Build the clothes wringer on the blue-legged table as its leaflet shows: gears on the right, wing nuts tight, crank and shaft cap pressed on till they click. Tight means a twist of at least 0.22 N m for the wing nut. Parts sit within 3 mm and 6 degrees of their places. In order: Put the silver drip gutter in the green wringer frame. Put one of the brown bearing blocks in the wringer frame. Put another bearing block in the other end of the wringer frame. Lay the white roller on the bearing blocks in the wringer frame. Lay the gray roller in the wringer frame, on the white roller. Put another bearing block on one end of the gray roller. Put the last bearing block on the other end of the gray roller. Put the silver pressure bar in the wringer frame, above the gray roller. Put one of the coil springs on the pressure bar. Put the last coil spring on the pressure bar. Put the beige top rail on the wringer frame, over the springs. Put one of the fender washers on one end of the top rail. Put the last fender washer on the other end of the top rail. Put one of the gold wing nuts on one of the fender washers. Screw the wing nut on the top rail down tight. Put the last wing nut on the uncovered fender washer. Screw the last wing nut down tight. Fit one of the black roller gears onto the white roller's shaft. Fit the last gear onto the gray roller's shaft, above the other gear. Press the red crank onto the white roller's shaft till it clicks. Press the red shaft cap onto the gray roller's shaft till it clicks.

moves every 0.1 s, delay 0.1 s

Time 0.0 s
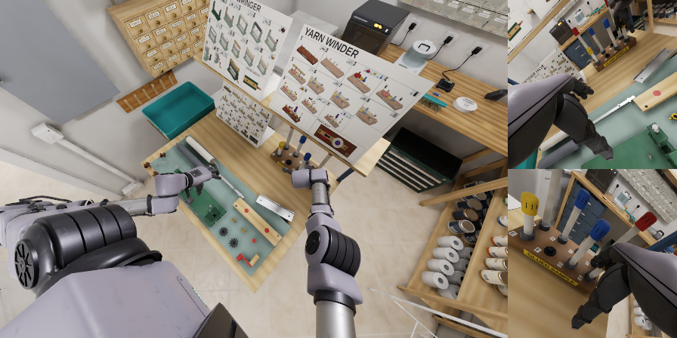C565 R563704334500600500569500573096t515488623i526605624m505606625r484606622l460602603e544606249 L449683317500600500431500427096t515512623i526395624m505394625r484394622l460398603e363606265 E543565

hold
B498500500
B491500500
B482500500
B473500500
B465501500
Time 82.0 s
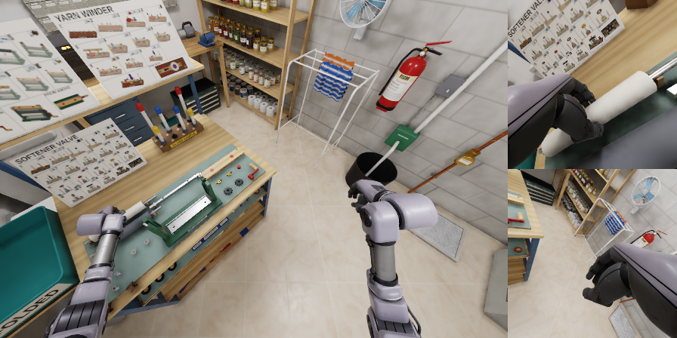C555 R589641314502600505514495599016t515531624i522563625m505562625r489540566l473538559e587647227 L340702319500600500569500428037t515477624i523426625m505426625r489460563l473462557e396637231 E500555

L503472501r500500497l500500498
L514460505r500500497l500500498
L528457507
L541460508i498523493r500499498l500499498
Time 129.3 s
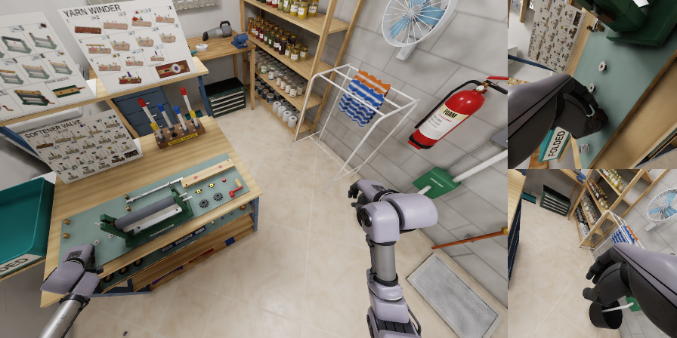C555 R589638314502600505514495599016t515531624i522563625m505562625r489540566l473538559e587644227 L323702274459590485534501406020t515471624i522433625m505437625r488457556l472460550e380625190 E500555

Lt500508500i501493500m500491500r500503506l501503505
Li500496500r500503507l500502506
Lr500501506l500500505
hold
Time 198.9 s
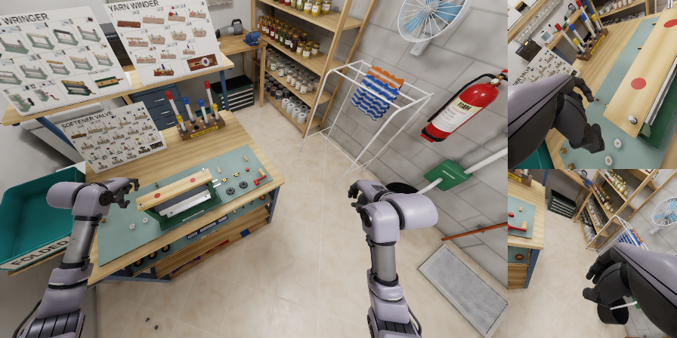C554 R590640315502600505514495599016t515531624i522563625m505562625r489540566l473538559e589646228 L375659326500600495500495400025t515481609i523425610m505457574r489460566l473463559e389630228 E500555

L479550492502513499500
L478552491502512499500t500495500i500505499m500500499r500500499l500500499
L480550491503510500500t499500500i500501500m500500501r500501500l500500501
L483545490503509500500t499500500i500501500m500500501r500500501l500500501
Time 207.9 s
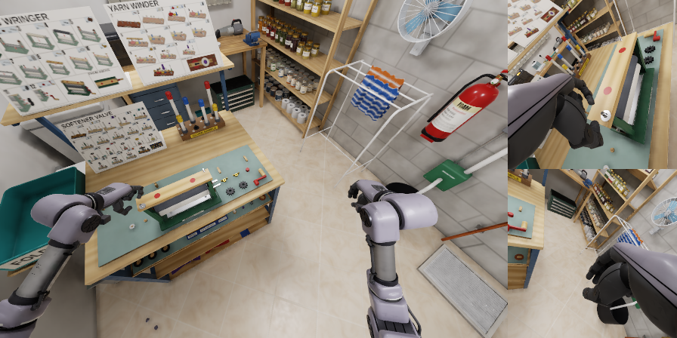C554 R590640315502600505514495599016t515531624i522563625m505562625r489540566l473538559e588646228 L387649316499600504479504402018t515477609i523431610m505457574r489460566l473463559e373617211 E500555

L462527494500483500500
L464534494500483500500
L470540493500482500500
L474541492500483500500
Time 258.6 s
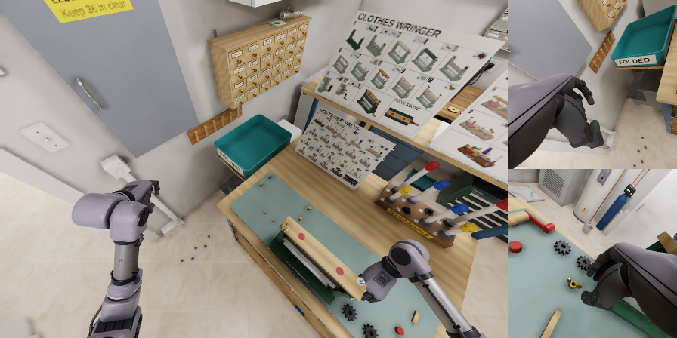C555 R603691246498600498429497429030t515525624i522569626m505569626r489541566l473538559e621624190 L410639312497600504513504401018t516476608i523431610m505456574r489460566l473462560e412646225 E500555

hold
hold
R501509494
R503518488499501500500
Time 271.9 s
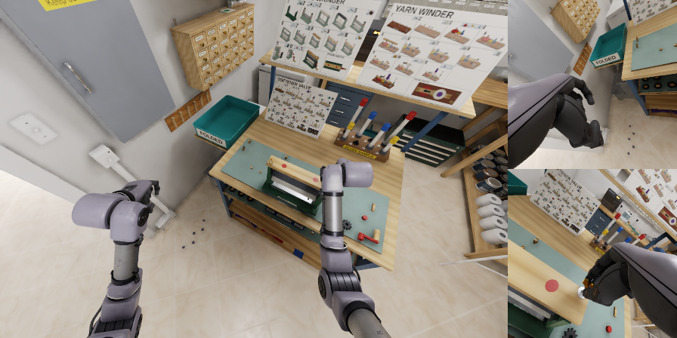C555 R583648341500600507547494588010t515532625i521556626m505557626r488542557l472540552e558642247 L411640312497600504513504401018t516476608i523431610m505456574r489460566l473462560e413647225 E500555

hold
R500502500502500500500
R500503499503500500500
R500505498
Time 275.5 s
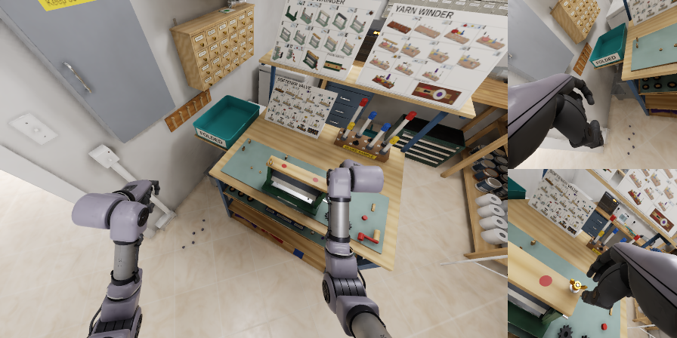C555 R585644337500600510547491588026t515526625i522568626m505567626r489540566l473538559e561643244 L411640312497600504513504401018t516476608i523431610m505456574r489460566l473462560e413647225 E500555

hold
hold
Rt515507500i501510501m500505501r500500502
Rt539524492i503533498m500528504r500499516l500499507
Rt549543477i506557485m500560496r499525547l499507528
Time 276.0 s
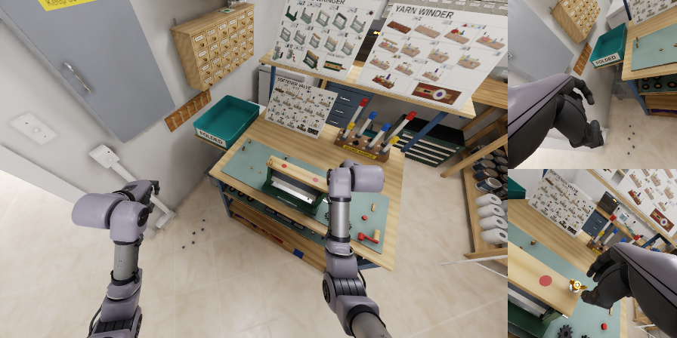C555 R585644337500600510547491588027t519527625i523570626m505568626r489540566l473538559e561643245 L411640312497600504513504401018t516476608i523431610m505456574r489460566l473462560e413647225 E500555

Rt533555462i506559473m500571480r494577546l492543543
Rt500555458i504536478m500548478r492596515l484578521
Rr493576481l484574494
Rt492512491i501506494m500508492r497525487l493534488
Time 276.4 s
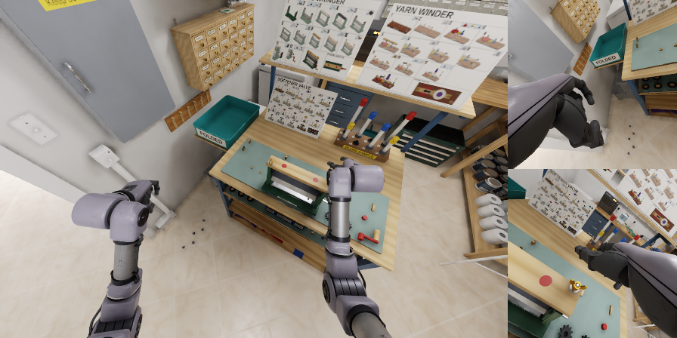C555 R585644337500600510547491588038t570587586i529637604m505643612r483611619l465581605e561643245 L411640312497600504513504401018t516476608i523431610m505456574r489460566l473462560e413647225 E500555

Rt497499502i499494506m500498502r499505496l498508493
Rt497485510i496463525m500461518r502480512l502493505
Rt488472512i492429528m500413506r506431511l508464513
Rt476461507i492421514m500408468r508407477l515429496
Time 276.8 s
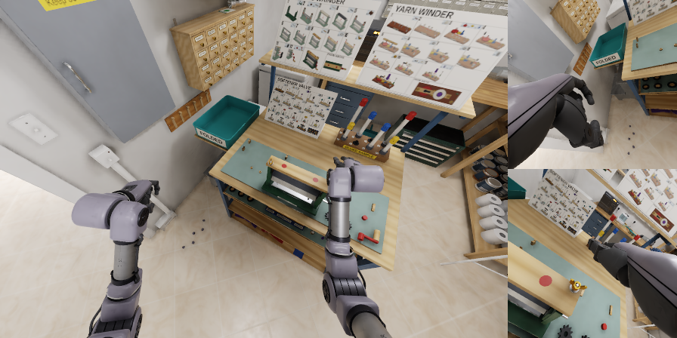C555 R585644337500600510547491588021t558597580i528628612m505636616r481633608l457616592e561643245 L411640312497600504513504401018t516476608i523431610m505456574r489460566l473462560e413647225 E500555

Rt468460497i495449501m500443452r505431453l513434468
Rt476471493r501474455l507463458
Rt489486495
Rt491494496i500499500m500499495r500500493l500499491
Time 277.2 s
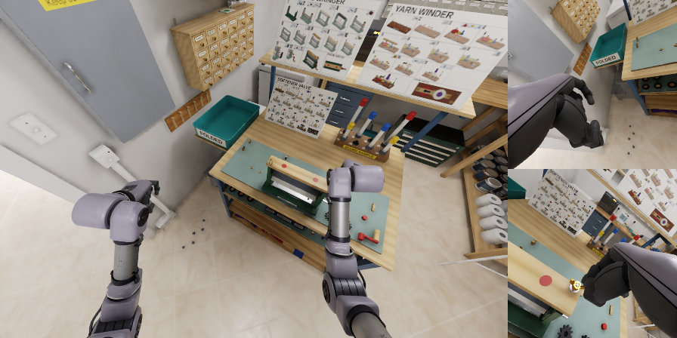C555 R585644337500600510547491588000t530551587i520547625m505544580r489540573l473538570e561643245 L411640312497600504513504401018t516476608i523431610m505456574r489460566l473462560e413647225 E500555

R499500500t495498497i500497499m500500496l500500497
R496502498503500497500t497499498
R492504496505500495500t499500498m500500499l500500499
R489509493506500494500
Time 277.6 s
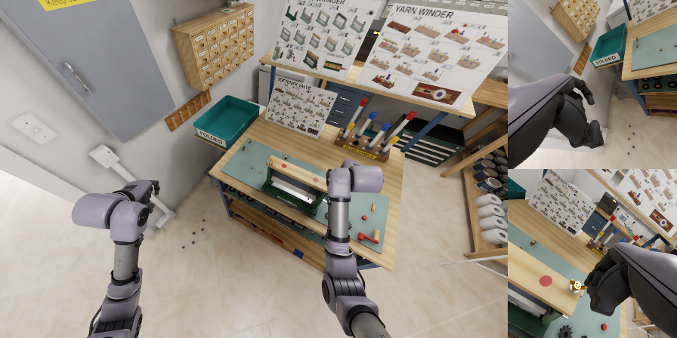C555 R585644337502599511547489588000t521544582i520547625m505544574r489540566l473537560e560644244 L411640312497600504513504401018t516476608i523431610m505456574r489460566l473462560e413647225 E500555

R490513494506501494500t500500499
R494516496504501496500
R498516499
R500510501
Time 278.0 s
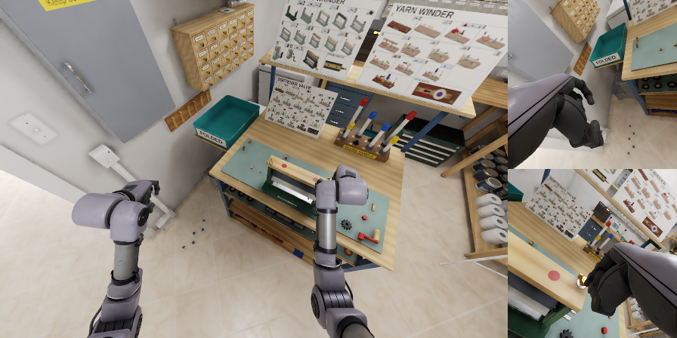C555 R581649335509598518547479586000t521544581i520547625m505544574r489540566l473537560e553648236 L411640312497600504513504401018t516476608i523431610m505456574r489460566l473462560e413647225 E500555

hold
hold
hold
R495500506
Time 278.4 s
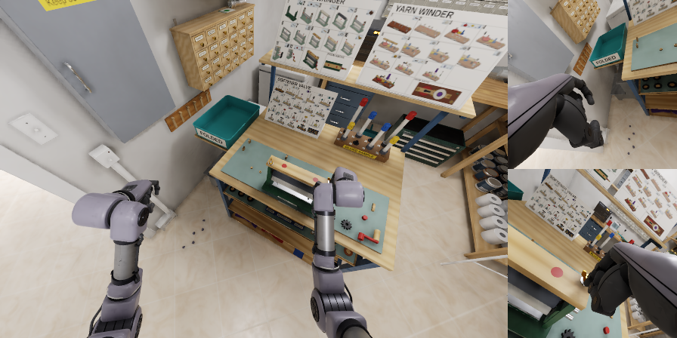C555 R581652335510598519547479586000t521544580i520547625m505544574r489540566l473537560e553648235 L411640312497600504513504401018t516476608i523431610m505456574r489460566l473462560e413647225 E500555

R491500512
R495500517
R504500518
R512500515
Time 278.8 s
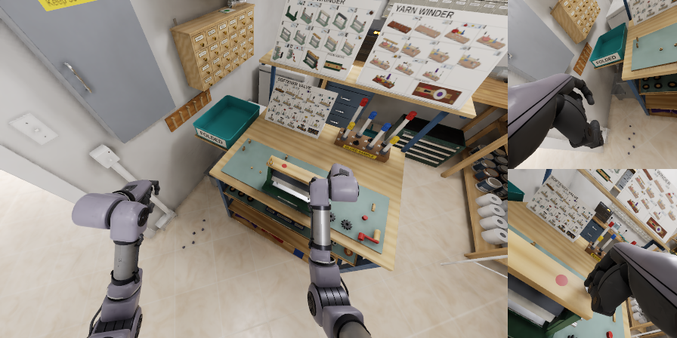C555 R579652340510598518547479586000t521544580i520545624m505544574r489540566l473537560e551647238 L411640312497600504513504401018t516476608i523431610m505456574r489460566l473462560e414647225 E500555

R517499510
R519499502
R520499494i500505502
R515500486
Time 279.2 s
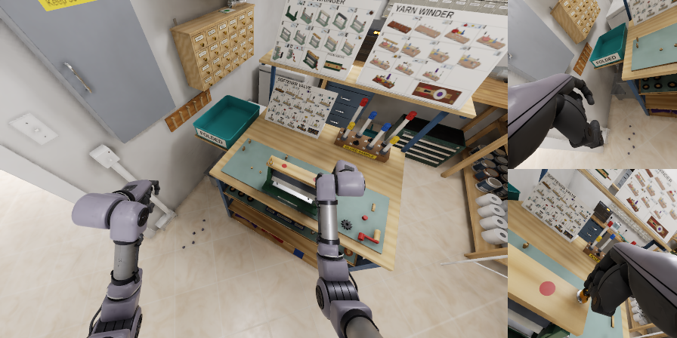C555 R586652343509598519547479586000t521544580i520545624m505544574r489540566l473537560e557645241 L411640312497600504513504401018t516476608i523431610m505456574r489460566l473462560e413647225 E500555

R509501481i500503501
R499501480
R491501482i500498499
R484501488
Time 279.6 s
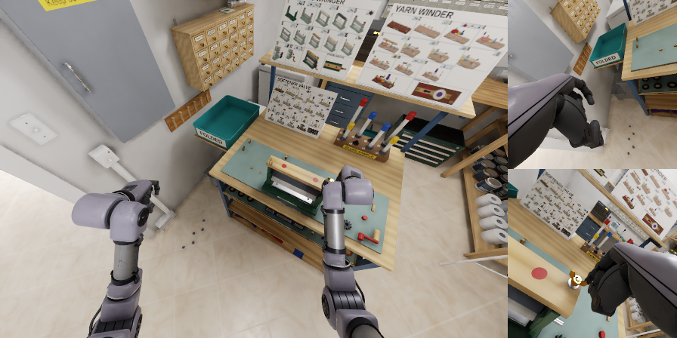C555 R588652336510598519547479586000t521544580i521552626m505544574r489540566l473537560e560648236 L411640312497600504513504401018t516476608i523431610m505456574r489460566l473462560e413647225 E500555

R481501495i500496499
R481500505i500498499
R483500512
R490500517
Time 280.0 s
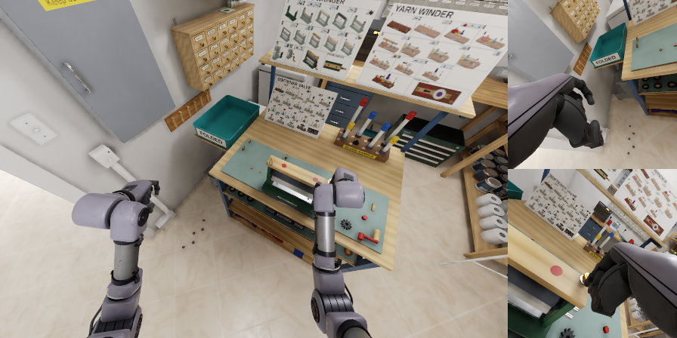C555 R581652335510598519547479586000t521544580i520545624m505544574r489540566l473537560e553649235 L411640312497600504513504401018t516476608i523431610m505456574r489460566l473462560e413647225 E500555

R498500520
R508499519i500502501
R514499514
R518499507
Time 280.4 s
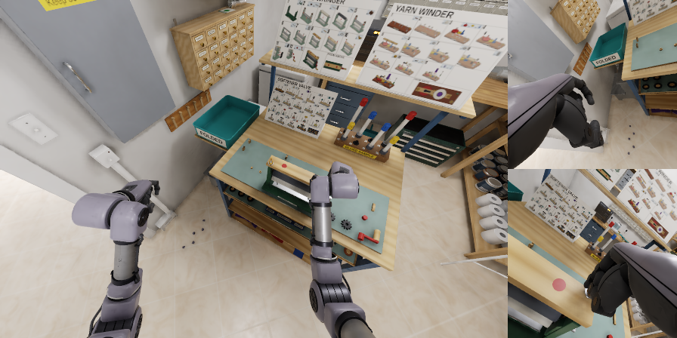C555 R581652342510598518547479586000t521544580i520543623m505544574r489540566l473537560e552646240 L411640312497600504513504401018t516476608i523431610m505456574r489460566l473462560e413647225 E500555

R519500499i500505502
R517500490i500506502
R514500484
R505501480i500503501
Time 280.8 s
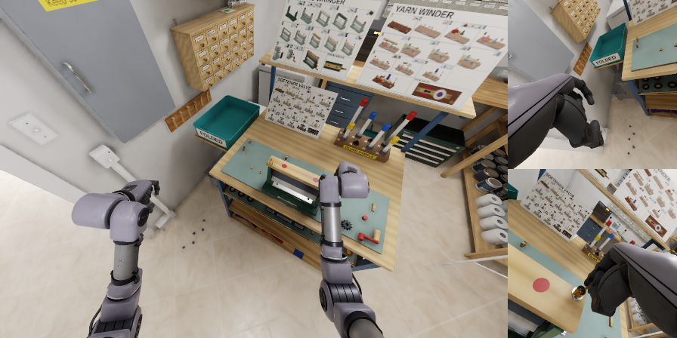C555 R588652341509598519547479586000t521544580i520548625m505544574r489540566l473537560e559646240 L411640312497600504513504401018t516476608i523431610m505456574r489460566l473462560e413647225 E500555

R497501480
R488502484
R482501490
R480501499i500495498
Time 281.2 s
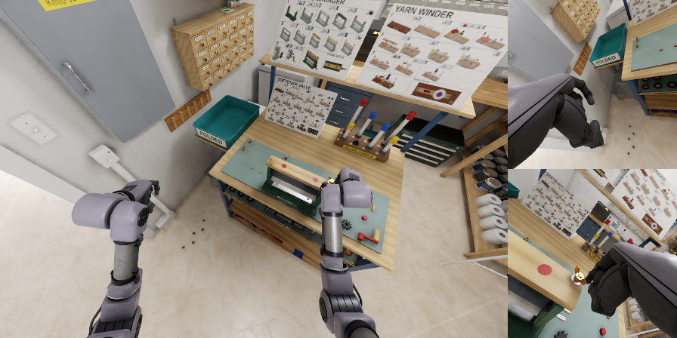C555 R586652334510598519547478586000t521544580i521554627m505544574r489540566l473537560e559649234 L411640312497600504513504401018t516476608i523431610m505456574r489460566l473462560e413647225 E500555

R481501506i499493498
R486500514
R492500519
R502499520i500501500
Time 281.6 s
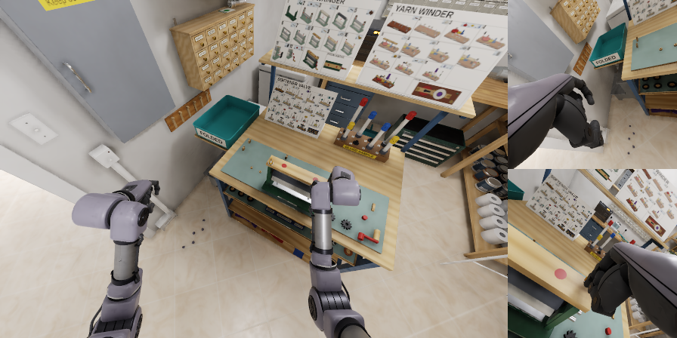C555 R580652337510598518547479586000t521544580i520545624m505544574r489540566l473537560e551648236 L411640312497600504513504401018t516476608i523431610m505456574r489460566l473462560e413647225 E500555

R509499518
R516500511
R519500504i501506503
R520500495i501507503
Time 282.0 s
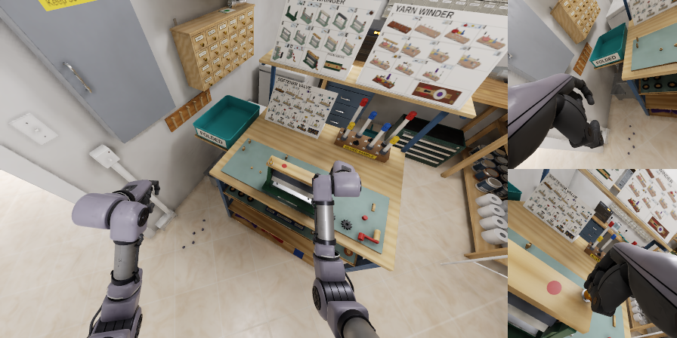C555 R583653343509598519547479586000t521544580i520542622m505544574r489540566l473537560e554645241 L411640312497600504513504401018t516476608i523431610m505456574r489460566l473462560e413647225 E500555

R516500488
R510500482
R502501479i500503501
R493501481i500498499
